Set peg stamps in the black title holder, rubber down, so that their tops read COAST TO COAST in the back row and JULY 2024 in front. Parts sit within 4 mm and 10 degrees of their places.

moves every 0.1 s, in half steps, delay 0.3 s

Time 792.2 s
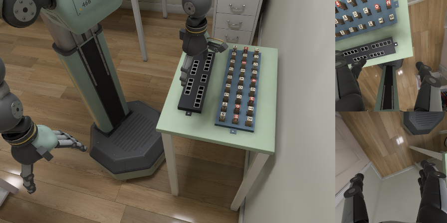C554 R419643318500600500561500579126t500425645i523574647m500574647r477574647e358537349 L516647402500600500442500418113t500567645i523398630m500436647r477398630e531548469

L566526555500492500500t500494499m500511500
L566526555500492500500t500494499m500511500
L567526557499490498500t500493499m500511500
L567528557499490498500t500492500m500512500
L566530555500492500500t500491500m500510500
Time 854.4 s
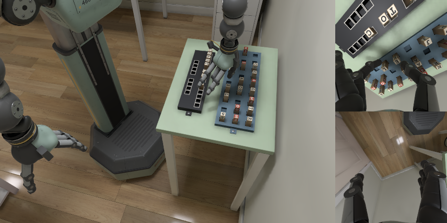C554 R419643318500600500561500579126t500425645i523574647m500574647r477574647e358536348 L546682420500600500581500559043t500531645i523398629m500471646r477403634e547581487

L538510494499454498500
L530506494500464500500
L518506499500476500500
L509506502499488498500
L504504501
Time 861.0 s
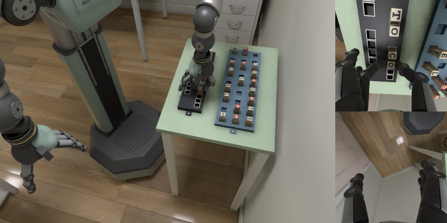C554 R419643318500600500561500579126t500425645i523574647m500574647r477574647e358536348 L522692419500600500596500472013t500516644i523422645m500486646r477422645e544580478

Lt500501500m500499500
Lt500501500m500499500
L499496502t500503500m500497500
L499492502t500508500i500492496m500493500r500492496
L501478502t500511500i500486492m500490500r500486492
L503466503t500511500i500483490m500490500r500486492
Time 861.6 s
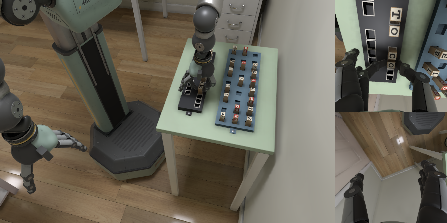C554 R419643318500600500561500579126t500425645i523574647m500574647r477574647e358536348 L522692419500600500596501472017t500518644i523422645m500483646r477422645e544580478

L514458507i500487491r500487491e501466512
L529456509i500489491r500489493e503464520
L553468513i500492494r500491494
L572486516m500499501r500494495
L591498522t500501501i500497498r500497497
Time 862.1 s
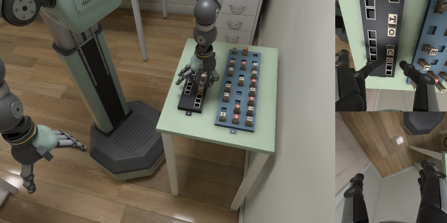C554 R419643318500600500561500579126t500425645i523574647m500574647r477574647e358536348 L524685420500600500596500472040t500529644i523405635m500472646r477406636e544576479

L601500523499500498500m500499500r500498498
L599504523
L592506521
L577508519r500496496
L562508517
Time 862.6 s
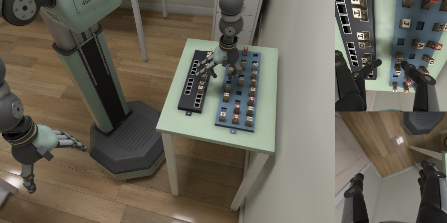C554 R419643318500600500561500579126t500425645i523574647m500574647r477574647e358536348 L547682424500600500596500472043t500531645i523397629m500470647r477401632e546573488

L540510510
L520510507
L507506504
hold
hold
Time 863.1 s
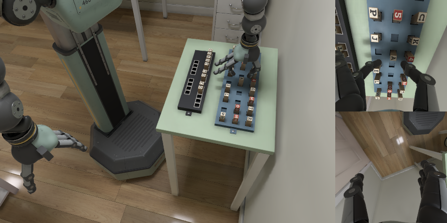C554 R419643318500600500561500579126t500425645i523574647m500574647r477574647e358536348 L564685428500600500596500472044t500531645i523398629m500470646r477400632e547575490

hold
L500508500t500496499m500503500r500497497
L500516500t500492499m500507500e499508490
L499522502t500489500m500510500e499510490
L499520502t500488500m500511500e500510492
L499518502t500494500m500505500
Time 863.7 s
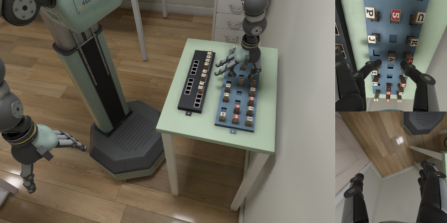C554 R419643318500600500561500579126t500425645i523574647m500574647r477574647e358536348 L565687428500600500596500472041t500530645i523398629m500471646r477401632e547576490

L501512502t500496499i500501501m500506499r500498498
L499508502t500499500i500500499m500501500r500497497
Lt500496500m500504500
Lt500499500i500499499m500501500
Lt500496499i500499499m500506498r500497498
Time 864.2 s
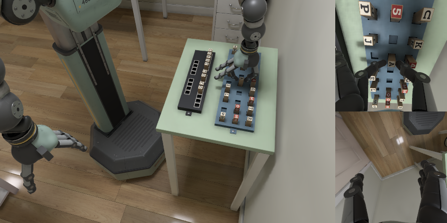C554 R419643318500600500561500579126t500425645i523574647m500574647r477574647e358536348 L565691428500600500596500472020t500519645i523398629m500482646r477401632e547578488

L501490502t500498500i500497497m500502500r500496496
L501476502m500502500
L499458502t500495498i500499499m500506498r500500499
L497446503t500492497i500502502m500512495r500506505
L487438499i500505504m500512495r500506505
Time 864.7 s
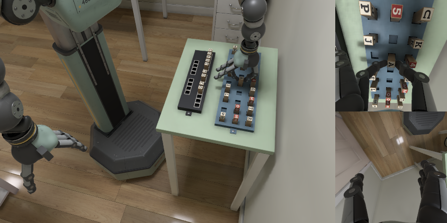C554 R419643318500600500561500579126t500425645i523574647m500574647r477574647e358536348 L565691427500600500596500472015t500517645i523401632m500485646r477400632e547578488

L474442495i500506504m500512496r500506505
L456462489i500506504r500507505
L440482483i500506504r500507504e494486485
L426494478i500507504r500507504
L419496476i500507504r500507504
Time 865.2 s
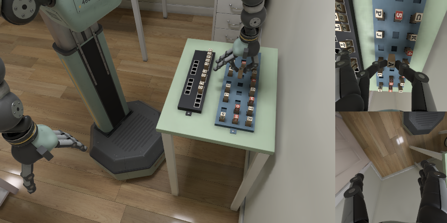C554 R419643318500600500561500579126t500425645i523574647m500574647r477574647e358536348 L562677427500600500596499472013t500516644i523406636m500486646r477404635e547571491

L415498477i500506503r500506504
L413500475i500506503r500506503
L417502476r500506503
L424506479i500505502r500506503
L433508480e487506460
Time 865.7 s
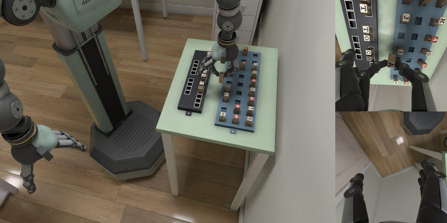C554 R419643318500600500561500579126t500425645i523574647m500574647r477574647e358536348 L540675420501600500596499472013t500516644i523416642m500486646r477415642e545569486

L449510487e490502470
L467510492
L481510497
L492506500
hold
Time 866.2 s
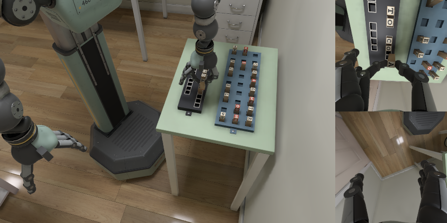C554 R419643318500600500561500579126t500425645i523574647m500574647r477574647e358536348 L523677414501600500596499472012t500516644i523422645m500486646r477422645e542570476

hold
hold
L499506504501500502500
L499516504501500504500
L501528502
L501534502501500502500
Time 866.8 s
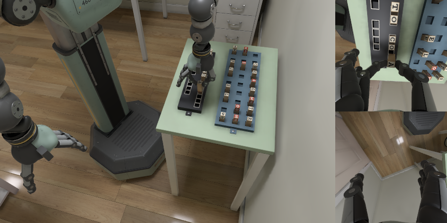C554 R419643318500600500561500579126t500425645i523574647m500574647r477574647e358536348 L521679413500600500596500472012t500516644i523422645m500486646r477422645e542571474

L499530502
L499522502
L499518502
L499516504
L501514504
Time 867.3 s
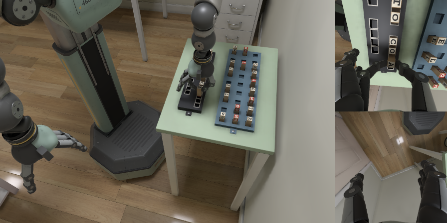C554 R419643318500600500561500579126t500425645i523574647m500574647r477574647e358536348 L521686413498600501596502472012t500516644i523422645m500486646r477422645e542576473

L501512502
L501512502
L499510502
hold
hold
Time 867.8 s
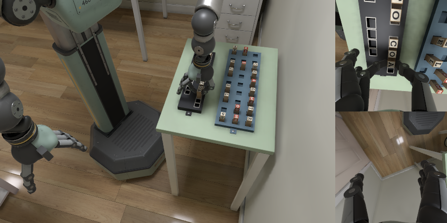C554 R419643318500600500561500579126t500425645i523574647m500574647r477574647e358536348 L521691413498600501596502472012t500516644i523422645m500486646r477422645e542580472

hold
Lt500496499m500506498
L501500502t500499500m500501500
Lt500501500m500499500
hold
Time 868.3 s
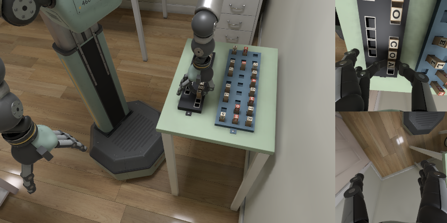C554 R419643318500600500561500579126t500425645i523574647m500574647r477574647e358536348 L521692413498600501596502472013t500516644i523422645m500486646r477422645e542580472

Lt500501500m500499500
Lt500502500m500499500
L499498504t500506500i500498499m500495500r500498499
L499494504t500510500i500488494m500491500r500488494
L501478502t500512500i500483491m500489500r500486492
L500464500i500484490m500491500r500486492
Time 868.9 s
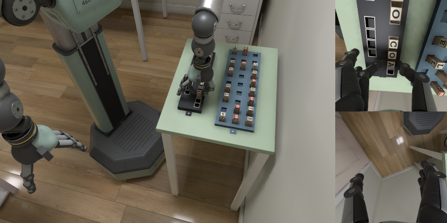C554 R419643318500600500561500579126t500425645i523574647m500574647r477574647e358536348 L521692413498600501596502472017t500518645i523422645m500483646r477422645e542581472

L503458497500508500500i500488491m500494500r500487491
L508460492500518500500i500492493r500489492
L514472482500532500500i500493495r500492494
L518486475499542498500e485478473
L521494470499552498500
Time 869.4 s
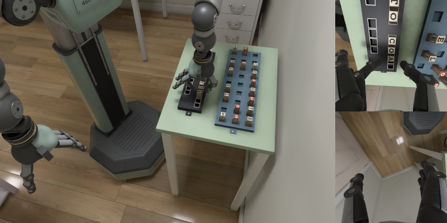C554 R419643318500600500561500579126t500425645i523574647m500574647r477574647e358536348 L521685413498600501595502468041t500530645i523403634m500471646r477404634e542577473

L524496467500558500500r500498498
L526498464498562501500
L526498464498562499500
L526498464498562499500
L524500465498562499500
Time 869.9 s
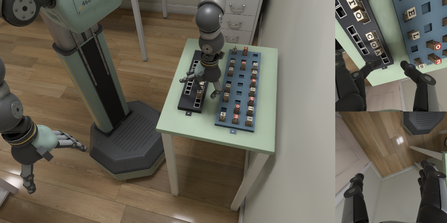C554 R419643318500600500561500579126t500425645i523574647m500574647r477574647e358536348 L527682404499600502571502429043t500531645i523398629m500471646r477399631e538571467

L524504467498560499500
L526504464498562501500e478512464
L526504466498560501500e484522471
L525506469498556499500e485526473
L520506474498548499500e485528475
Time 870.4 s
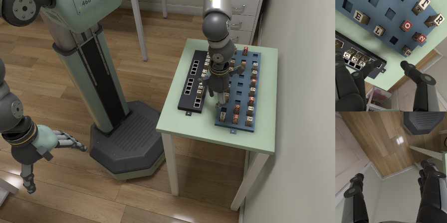C554 R419643318500600500561500579126t500425645i523574647m500574647r477574647e358536348 L534682394500600500520500402043t500531645i523398629m500471646r477399631e533569458

L514508482500538500500e489526480
L509506487500524500500
L505506495498514499500
L502502499
hold
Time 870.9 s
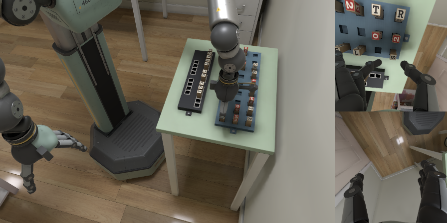C554 R419643318500600500561500579126t500425645i523574647m500574647r477574647e358536348 L540684386500600500476500403043t500531645i523398629m500471646r477399631e529575452

L499498502500500500500
L499498502
L499500502t500499500m500501500r500498498
L499508504t500495500m500505500
L499516504t500492500m500508500
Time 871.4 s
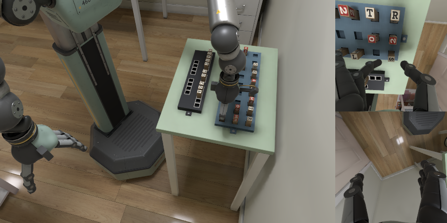C554 R419643318500600500561500579126t500425645i523574647m500574647r477574647e358536348 L540685385501600499472499404043t500531645i523398629m500471646r477399631e528576451

L499520504t500489500m500511500r500498498
L499520502t500488500m500512500e497528495
L501516502t500498499m500503499r500498498e499526496
L501510504t500494498i500504503m500508497r500500499e499522498
L499506502t500498500i500499500m500502500r500498498
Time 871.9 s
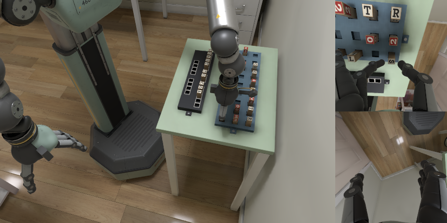C554 R419643318500600500561500579126t500425645i523574647m500574647r477574647e358536348 L540689385501600499472500404026t500523645i523398629m500479647r477400631e528578451

Lt500497501m500502501r500497497
Lt500501501m500499501
Lt500498499i500501501m500505498r500497498
L499490504t500495498i500505505m500510496r500501501
L499476504t500494497i500506505m500510496r500505504
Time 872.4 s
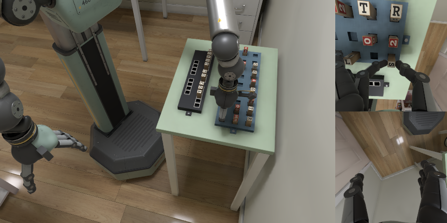C554 R419643318500600500561500579126t500425645i523574647m500574647r477574647e358536348 L540691385501600499472499404016t500518645i523398630m500485646r477401633e529582451

L501458502t500492497i500506505m500510496r500507506
L499444502500498500500i500506505r500507505
L496438507500492500500t500493498i500507505r500506504
L491444513501482502500i500507505
L486462518501468502500i500506504
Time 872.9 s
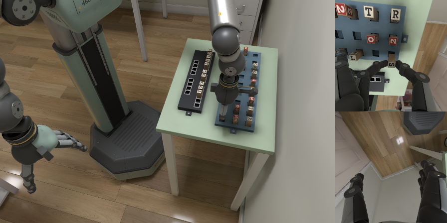C554 R419643318500600500561500579126t500425645i523574647m500574647r477574647e358536348 L540687385501600499472499404013t500517644i523403634m500487645r477404635e529579452

L479482524500456500500i500506503r500498498
L477492529500448500500
L474494534500442500500i500504502e514498521
L470496535500440500500i500506503
L470496535501438502500
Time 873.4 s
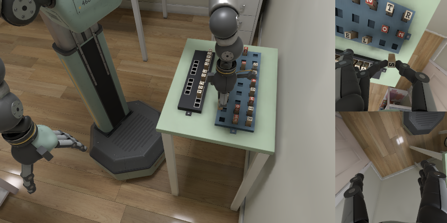C554 R419643318500600500561500579126t500425645i523574647m500574647r477574647e358536348 L536675389501600499500499400013t500517644i523414641m500487645r477415643e532573457

L472498534501438502500
L473500532500440500500i500504501
L471502532500438500500e508504514
L471504532500438500500e508498516
L471504532501440502500e505494511
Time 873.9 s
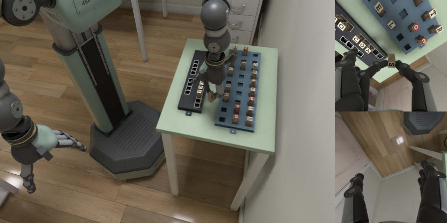C554 R419643318500600500561500579126t500425645i523574647m500574647r477574647e358536348 L529675398500600500554499416013t500517644i523420644m500487645r477416643e538574465

L473506532501444502500e505498511
L478506526500452500500
L483508521500462500500
L490508515500474500500
L494508510500486500500
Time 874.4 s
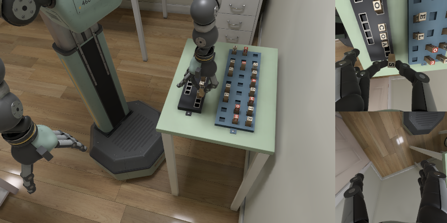C554 R419643318500600500561500579126t500425645i523574647m500574647r477574647e358536348 L522676405500600500588500452013t500517644i523423645m500487645r477416643e540574470

L495504505501494502500
hold
L501498502500500500500
hold
hold
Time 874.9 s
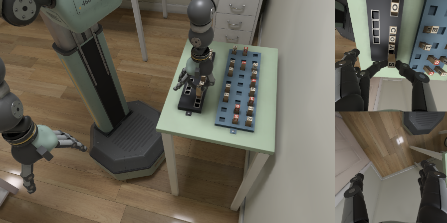C554 R419643318500600500561500579126t500425645i523574647m500574647r477574647e358536348 L519678408500600500596500472013t500517644i523423645m500487645r477416643e541577471

hold
L499508504
L499518504
L499526502
L499532502
L499530504
L499524504
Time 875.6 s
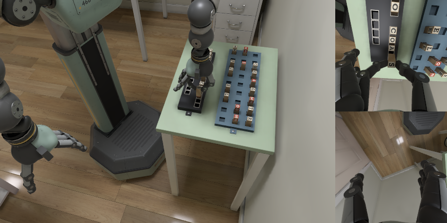C554 R419643318500600500561500579126t500425645i523574647m500574647r477574647e358536348 L519680408500600500596500472013t500517644i523423645m500487645r477416643e541578471

L501518502
L501516502
L499514502
L499514502
L499512504
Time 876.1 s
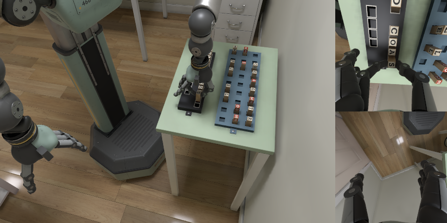C554 R419643318500600500561500579126t500425645i523574647m500574647r477574647e358536348 L519688408500600500596500472013t500517644i523423645m500487645r477416643e541583470

L501508504
L501504502
hold
L499498502
hold
